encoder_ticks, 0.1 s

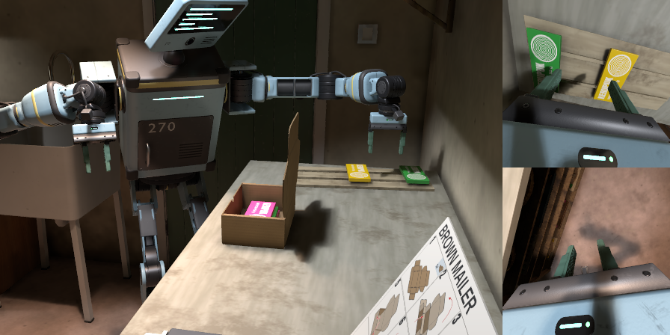R joints 96 67 -54 136 73 -97 61, 438 -291 145, 41 -1 -91, 2 -100 2, 40. L joints 113 77 -76 74 86 -98 -31, 469 618 115, -1 1 -100, -46 -89 0, 88. Torso joints 394. Base. Camera 1809 -360 556, -89 34 -30, 35 94 0
3140,2813,1430,3601,2880,948,2746,40,3329,2927,1179,2895,3028,927,1698,88,394,0,0,2048

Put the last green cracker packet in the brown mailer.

3139,2813,1430,3600,2879,949,2746,40,3351,2878,1170,2722,2995,933,1574,88,395,0,0,2048
